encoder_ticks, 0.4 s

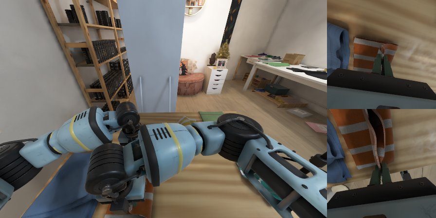R joints 113 -4 -91 104 -94 94 109, 332 88 378, 0 -7 -100, -1 -100 7, 6. L joints 102 26 -74 98 -103 97 68, 506 86 378, 0 -6 -100, -3 -100 6, 5. Torso joints 387. Base. Head -3 34. Camera 210 -4 808, 82 -4 -57, -5 -100 0
3335,2005,1009,3231,974,3120,3283,6,3204,2344,1211,3167,880,3154,2817,5,387,0,0,2048,2015,2440

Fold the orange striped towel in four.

3303,1925,975,3126,941,3093,3262,6,3164,2415,1207,3189,865,3118,2768,0,387,0,0,2048,2015,2441
